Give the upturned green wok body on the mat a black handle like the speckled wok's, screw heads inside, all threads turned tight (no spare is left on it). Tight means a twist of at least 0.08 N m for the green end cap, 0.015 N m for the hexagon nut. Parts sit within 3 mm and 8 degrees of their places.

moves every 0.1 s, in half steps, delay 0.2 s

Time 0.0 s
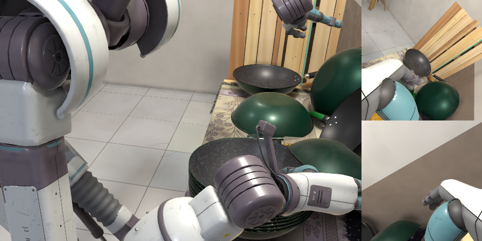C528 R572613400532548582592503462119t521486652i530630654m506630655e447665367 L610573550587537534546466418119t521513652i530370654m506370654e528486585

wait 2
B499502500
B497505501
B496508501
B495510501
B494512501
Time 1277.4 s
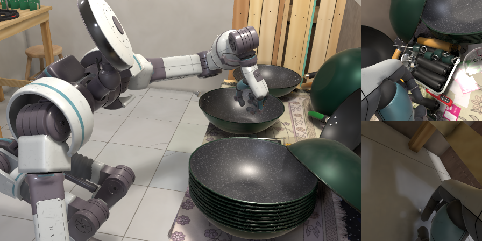C528 R538834415491599487565496424004t524541633i527576635m509554593e422732428 L563653569480592534427463557002t524458633i527426635m508446593e534645665

hold
hold
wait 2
Re492512520
Re482526542
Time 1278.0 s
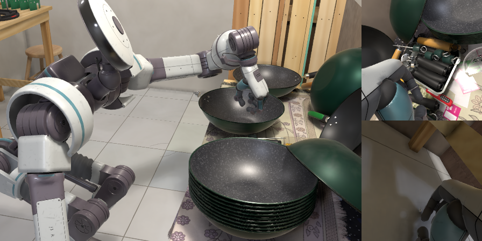C528 R538834415491599487565496424004t524541633i527576635m509554593e422732428 L563653569480592534426463557002t524458633i527426635m508446593e534645665

R499502504e480534555
Re483532558
Re486530562
Re489528566
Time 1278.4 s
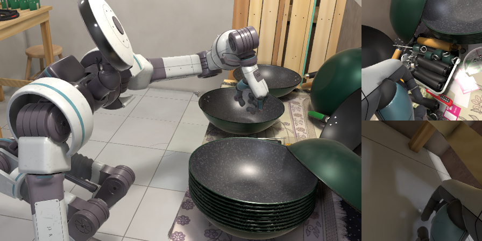C528 R538834415491599487565497424004t524541633i527576635m509554593e419738438 L563653569480592534426463557002t524458633i527426635m508446593e534645665

R500500502e491528569
Re496526570
R502500502e500522569
Re502520571
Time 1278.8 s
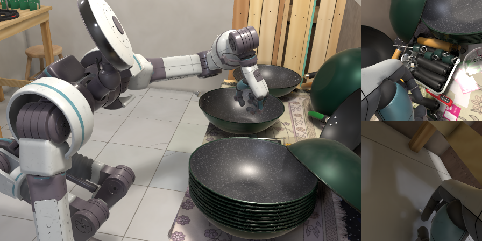C528 R538834415491599488565497424004t524541633i527576635m509554593e417743452 L563653569480592534426463557002t524458633i527426635m508446593e534645665

Re505516564
hold
hold
R500500498498498498500
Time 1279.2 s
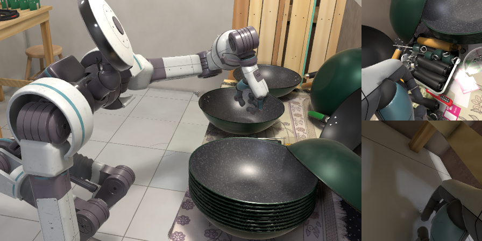C528 R538834415491599488565497424004t524541633i527576635m509554593e418747464 L563653569480592534426463557002t524458633i527426635m508446593e534645665

R507500493498490498500
R511500485498482500500
R517498482500478500500
R515498483500476498500
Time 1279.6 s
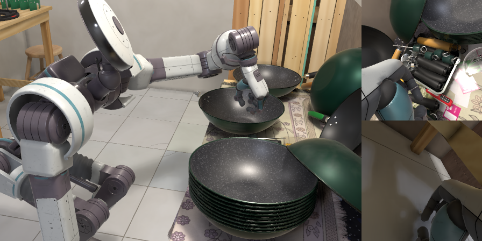C528 R540834413492599485572495431004t524541633i527576635m509554593e418746461 L563653569480592534426463557002t524458633i527426635m508446593e534645665

R515498481500476498500
R513500483500480498500
R508500488500488498500
R504500497
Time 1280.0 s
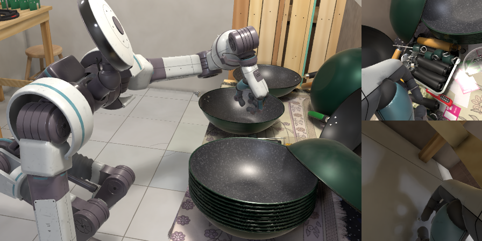C528 R543834409496598483582494443004t524541633i527576635m509554593e417744453 L563653569480592534426463557002t524458633i527426635m508446593e534645665

hold
hold
R508504500505500497500
R514506499509500496500
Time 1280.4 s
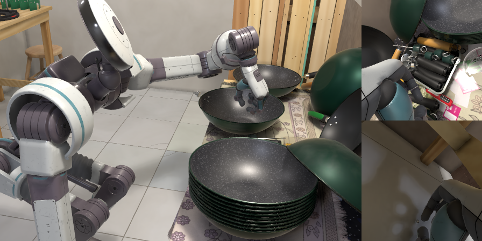C528 R543834409496599483582494444004t524541633i527576635m509554593e417743452 L563653569480592534426463557002t524458633i527426635m508446593e534645665

R516508497509500496500
R512510498
R506506501504498497500
hold
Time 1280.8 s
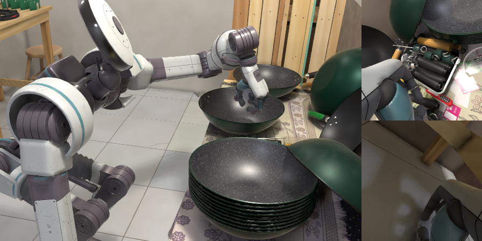C528 R546836409499599489582495443004t524541633i527576635m509554593e420743450 L563653569480592534426463557002t524458633i527426635m508446593e534645665

R500502498500500500500
R502500500
hold
hold
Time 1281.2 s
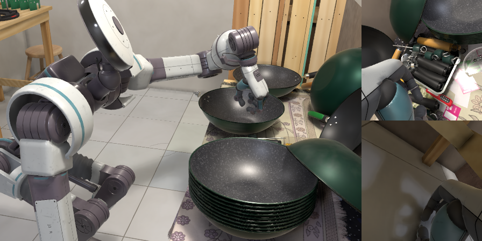C528 R547836409499599490583495444004t524541633i527576635m509554593e420742450 L563653569480592534426463557002t524458633i527426635m508446593e534645665

R500502500
R500504500
hold
R500502500
R500502500
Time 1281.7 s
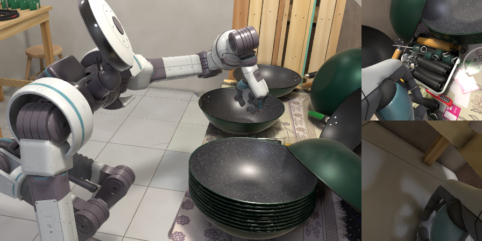C528 R547837409499599490583495444004t524541633i527576635m509554593e421742450 L563653569480592534426463557002t524458633i527426635m508446593e534645665

hold
R500502500
hold
R500504500
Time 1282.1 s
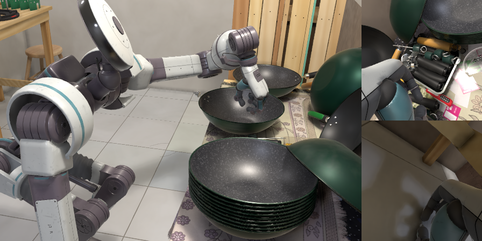C528 R547837409499599490583495444004t524541633i527576635m509554593e421742450 L563653569480592534426463557002t524458633i527426635m508446593e534645665

hold
R500500500
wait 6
R498502500
Ri499500501
hold
R500504500
hold
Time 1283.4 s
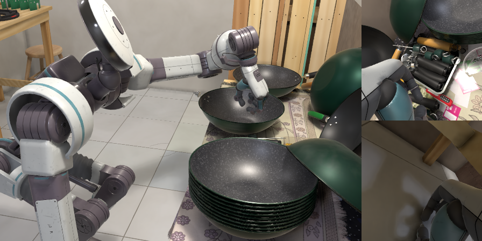C528 R547837409499599490583495444004t524540633i526575635m509554593e421743450 L563653569480592534426463557002t524458633i527426635m508446593e534645665

R500500500
R498500500
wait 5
R500500500i500500499
R500500502
hold
hold
hold
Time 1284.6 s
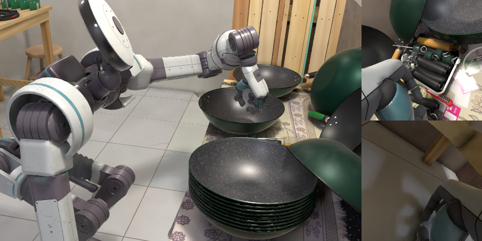C528 R547837409499599490583495444004t524540633i527575635m509554593e421743451 L563653569480592534426463557002t524458633i527426635m508446593e534645665

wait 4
R502500500
hold
hold
hold
R498500500
R498500502
hold
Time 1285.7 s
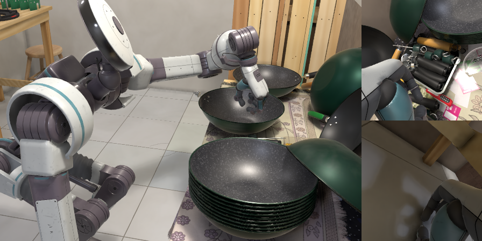C528 R547837409499599490583495444004t524540633i527576635m509554593e421743451 L563653569480592534426463557002t524458633i527426635m508446593e534645665

hold
hold
R500502500t500503500i500497500
Rt500505500i500496500
hold
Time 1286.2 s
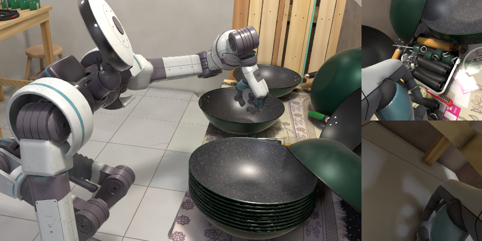C528 R547837410499599490583495444004t524541633i527575635m509554593e421743451 L563653569480592534426463557002t524458633i527426635m508446593e534645665

Rt500504500i500496500
Ri500496500
Rt500503500i500496500
Rt500503500i500496500
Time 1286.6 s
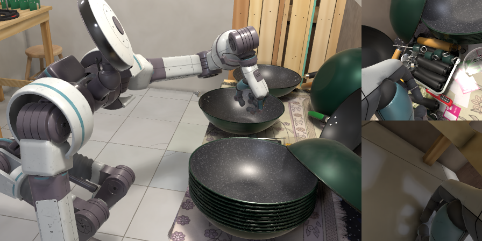C528 R547837410499599490583495444000t524546633i527570635m509554593e421743451 L563653569480592534426463557002t524458633i527426635m508446593e534645665

Rt500499500i500499500
Rt501502498i501498498m500500498
Rt501504497i501496497m500499496
hold
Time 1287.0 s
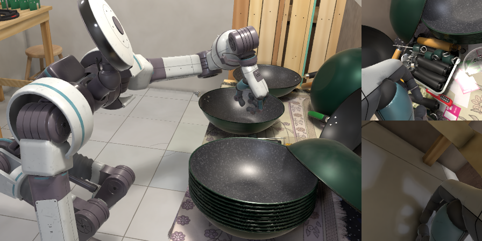C528 R547837410499599490583495444000t524546633i527569635m509555592e421743451 L563653569480592534426463557002t524458633i527426635m508446593e534645665

Rm500500496
Rm500500496
Rm500500496
Rm500500496
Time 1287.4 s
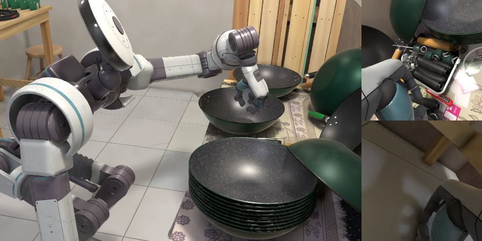C528 R547837410499599490583495444000t524546633i528569635m509554586e421743451 L563653569480592534426463557002t524458633i527426635m508446593e534645665

hold
R500498500m500500496
R500496500
R500492500m500500497
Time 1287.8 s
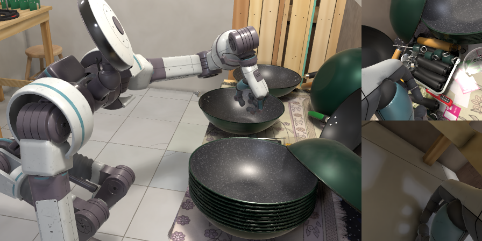C528 R547837410499599490583495444000t524546633i528569635m509554583e421743451 L563653569480592534426463557002t524458633i527426635m508446593e534645665

R500488500m500501498
R500490498
hold
R500500500
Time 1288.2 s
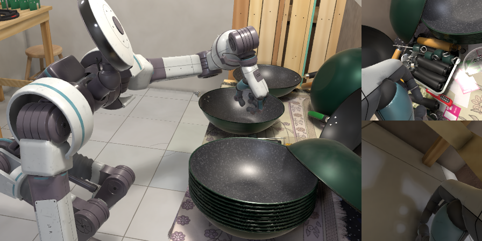C528 R547835410499599489583495444000t524546633i528569635m509555580e420743450 L563653569480592534426463557002t524458633i527426635m508446593e534645665

hold
hold
Re500496488
Re498488468
Re499482455
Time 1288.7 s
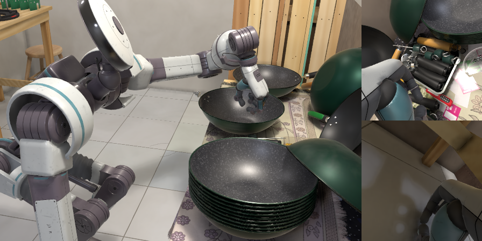C528 R547835410499599490583495444000t524546633i528569635m509555579e420742449 L563653569480592534426463557002t524458633i527426635m508446593e534645665

Re498480451
Re501480453
R491498506e494482458
R464496534e460494482
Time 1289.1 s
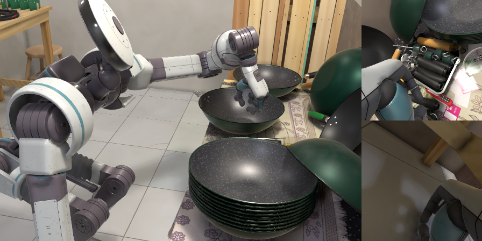C528 R547835410499599489583494444000t524546633i528569635m509555579e420738440 L563653569480592534426463557002t524458633i527426635m508446593e534645665

R435494562e427506504
R425492574
R425488574
R423488575
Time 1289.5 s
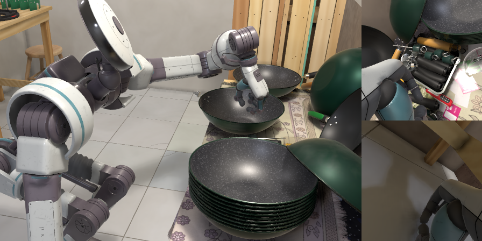C528 R534833423500599489583494444000t524546633i528569635m509555579e407739439 L563653569480592534426463557002t524458633i527426635m508446593e534645665

R423486575e421502522
R425486574e425500521
R425486574e426498527
R423484575e426496529
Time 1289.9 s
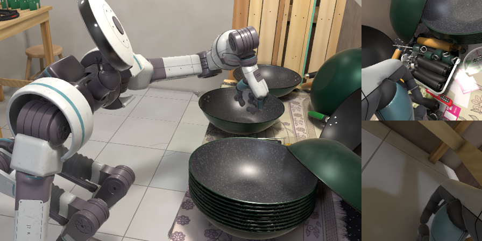C528 R517830439500599489583494444000t524546633i528569635m509555579e389739445 L563653569480592534426463557002t524458633i527426635m508446593e534645665

R425480572
R424476570
R424470568
R426466568e431484524
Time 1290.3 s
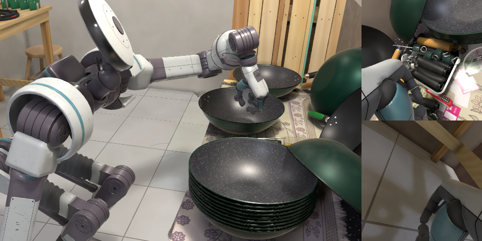C528 R501825454500599489583494444000t524546633i528569635m509555579e373738451 L563653569480592534427463557002t524458633i527426635m508446593e534645665

R426466568e433480522
R426468568e434480527
R426466568e433478534
R426466568e433476534
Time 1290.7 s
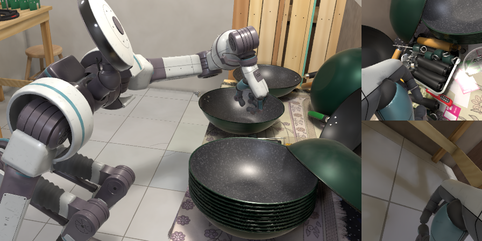C528 R485817469500599489583494444000t524546633i528569635m509555579e358734457 L563653569480592534426463557002t524458633i527426635m508446593e534645665

R433470560500500502500e445474511
R460482536e475484497
hold
R498502500
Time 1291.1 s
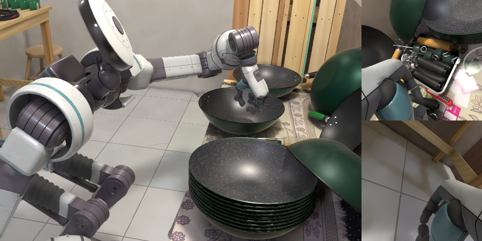C528 R474812479499599489583494444000t524546633i528569635m509555579e348729460 L563653569480592534426463557002t524458633i527426635m508446593e534645665

hold
hold
hold
Re505500487
Re514498467
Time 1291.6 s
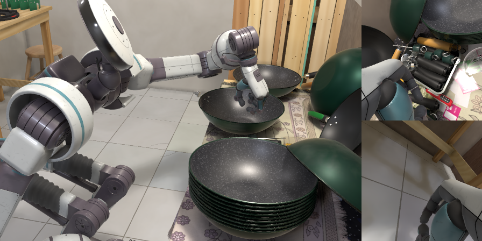C528 R474812479499599489583495444000t524546633i528569635m509555579e348729460 L563653569480592534426463557002t524458633i527426635m508446593e534645665

hold
Re507500486
hold
hold
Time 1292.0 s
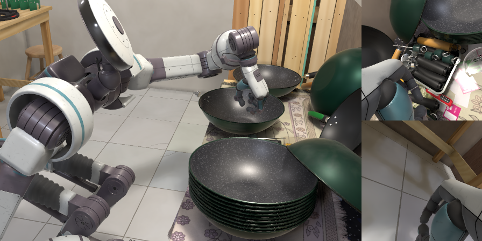C528 R474812479499599489583495444000t524546633i528569635m509555579e350729456 L563653569480592534426463557002t524458633i527426635m508446593e534645665

hold
B500501500
B498503500
B497505499
B495508499
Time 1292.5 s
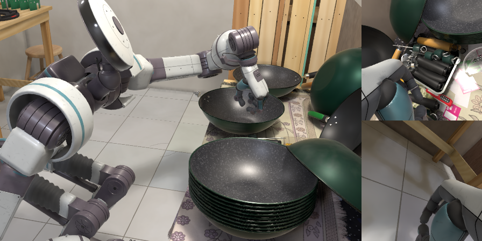C528 R474812480499599490583495444000t524546633i528569635m509555579e350729456 L563653570480592534427463557002t524458633i527426635m508446593e534645666

B494511499
B492514499
B491516498
B489518498
